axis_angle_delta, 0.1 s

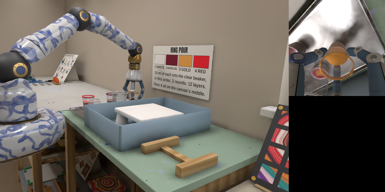R 618 135 63, -1 0 -100, 38 -92 -1, 45, tips 0 -31 146, 27 16 146, -25 15 146. Base. Camera 5 -863 290, 56 81 -18, 83 -56 4

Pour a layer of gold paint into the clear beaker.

position: 0.0 0.0 -1.0; rotation: 0.40 -0.88 -0.25 0.2; gripper: 3.1; thumb: 0.0 0.6 -0.2; index: -0.9 -0.6 -0.3; middle: 0.7 -0.4 -0.3
base: 0.0 0.0 0.0
